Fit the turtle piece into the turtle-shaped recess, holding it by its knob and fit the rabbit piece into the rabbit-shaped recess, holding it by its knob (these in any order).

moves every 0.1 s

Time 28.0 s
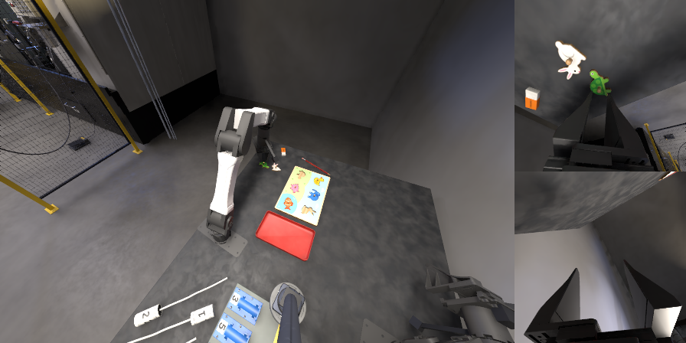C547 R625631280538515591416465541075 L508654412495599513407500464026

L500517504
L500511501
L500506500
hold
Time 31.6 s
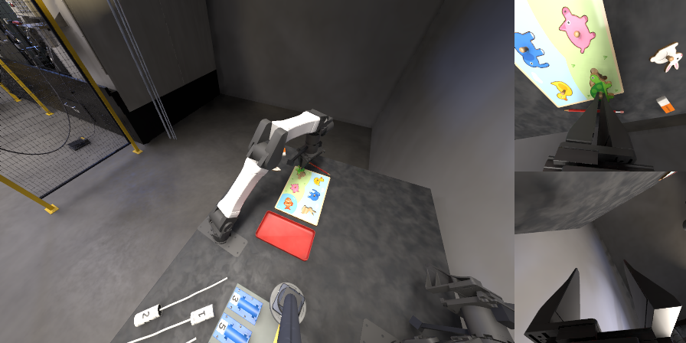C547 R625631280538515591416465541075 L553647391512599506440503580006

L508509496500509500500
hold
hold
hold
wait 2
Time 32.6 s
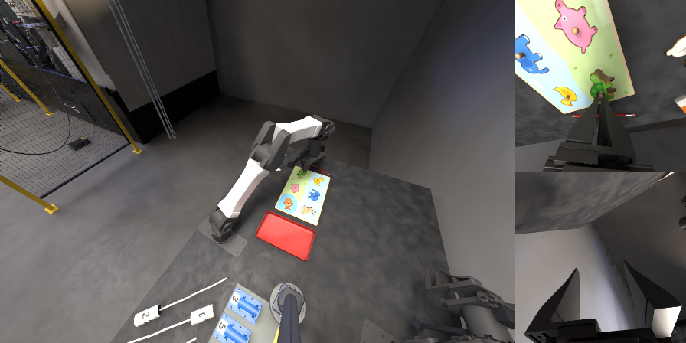C547 R625631280538515591416465541075 L555652391515599504445505583006

L499510506499498498500
L499508504
hold
hold
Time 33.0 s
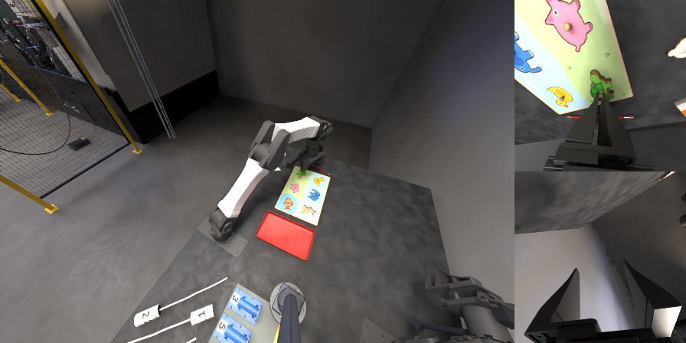C547 R625631280538515591416465541075 L555654393516599504444506583006

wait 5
L500505500
L500507500
L499507499499500501500
L499507499
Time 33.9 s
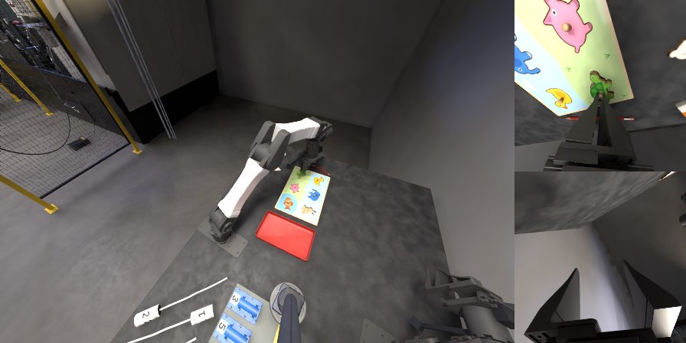C547 R625631280538515591416465541075 L555655393516599504444506583006

L498507500498499501500
L499508500
L499511499498500502500
L499514499
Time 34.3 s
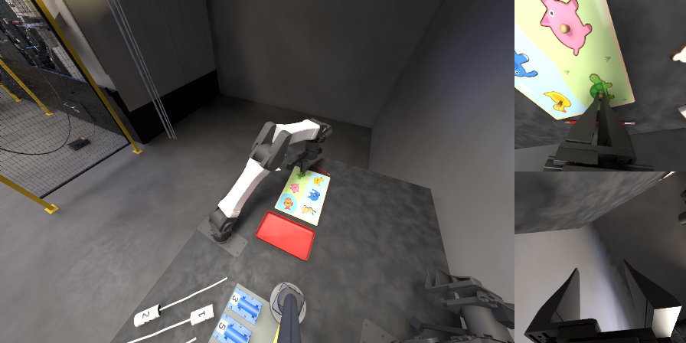C547 R625631280538515591416465541075 L555657392515599502444506583006

L498512500
hold
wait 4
L499511499498500501520
hold
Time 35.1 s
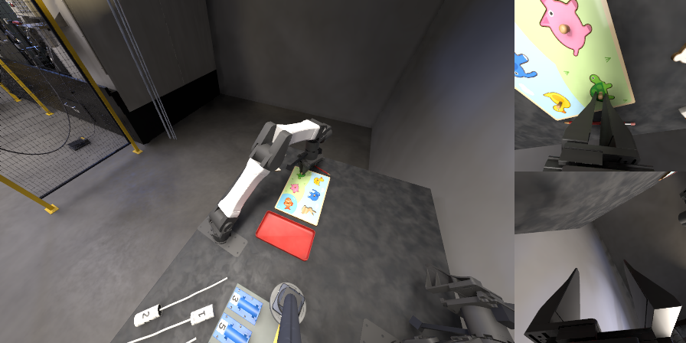C547 R625631280538515591416465541075 L555658392515599502444507582023

hold
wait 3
L498504501
L498497501500499502500
L495486503499494503500
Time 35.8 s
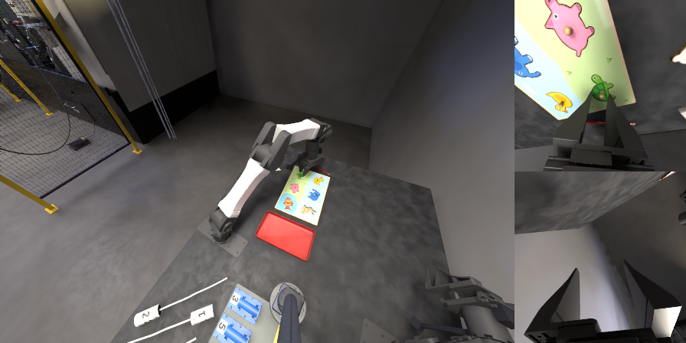C547 R625631280538515591416465541075 L554656392514599502443507582026

L490478506498487503500
L483475507497483504500
L476477509497482504500
L471485512497481504500
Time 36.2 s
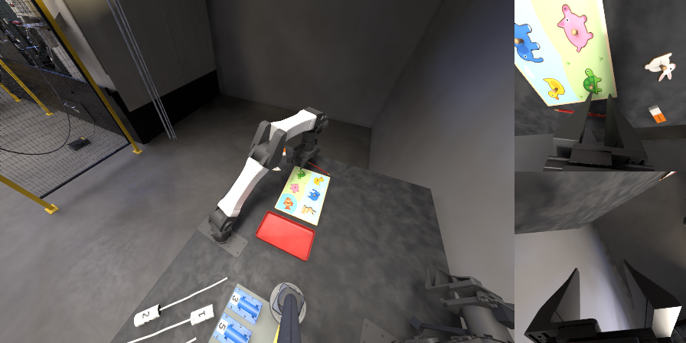C547 R625631280538515591416465541075 L547647395509600500427506568026

L468492513498481504500
L467495514498481503500
L466495513498481503500
L466496513498481503500
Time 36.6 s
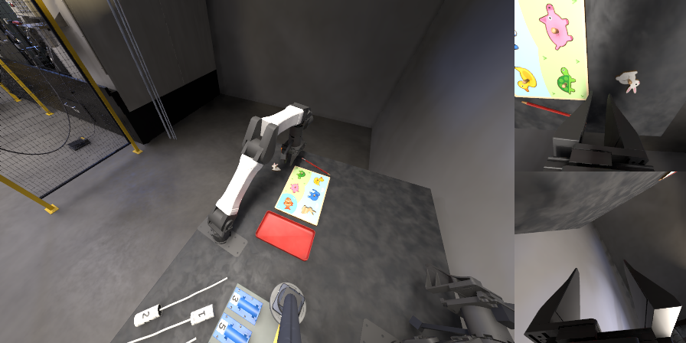C547 R625631280538515591416465541075 L535647400504600499412505547026

L466499513498481504500
L467505512498481504500
L471510510498482503500
L481509505499487502500
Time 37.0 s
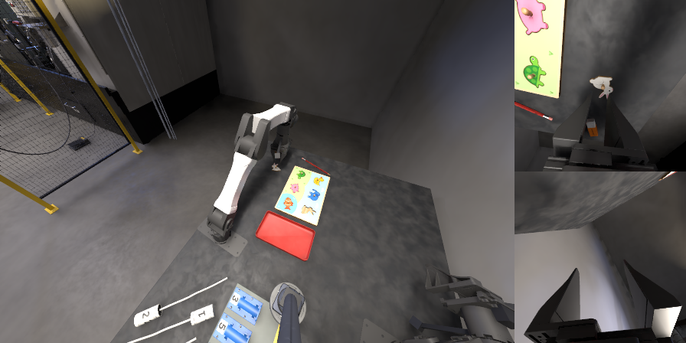C547 R625631280538515591416465541075 L524650404500600496403501525026

L492506503500493501500
hold
hold
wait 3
L501505500501498501500
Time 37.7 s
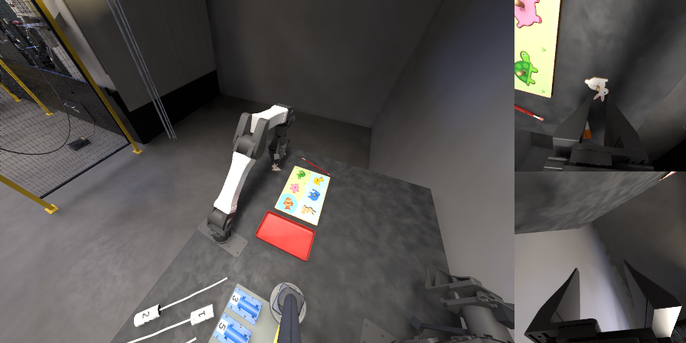C547 R625631280538515591416465541075 L523651405500600496402501522026

L503511500
L503517500
L503519501500498500500
L502517500
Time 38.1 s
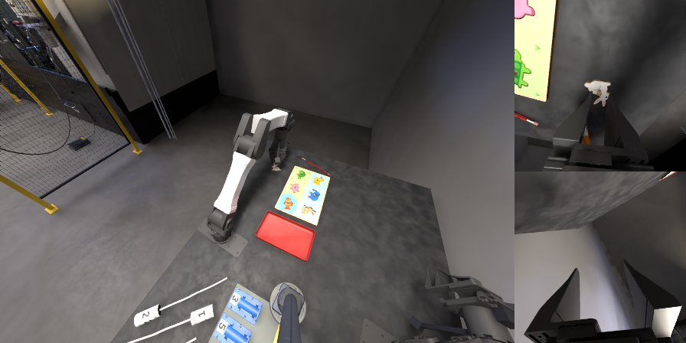C547 R625631280538515591416465541075 L524656405500600497402501519026

L501512499
hold
L501505498
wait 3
L500505499
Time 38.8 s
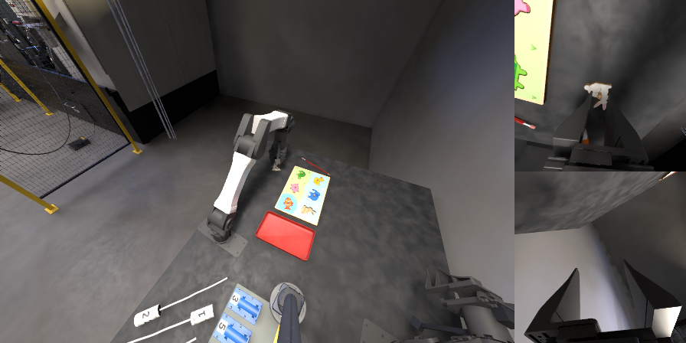C547 R625631280538515591416465541075 L524658405500600497402501519026

L501506498500500501474
hold
hold
hold
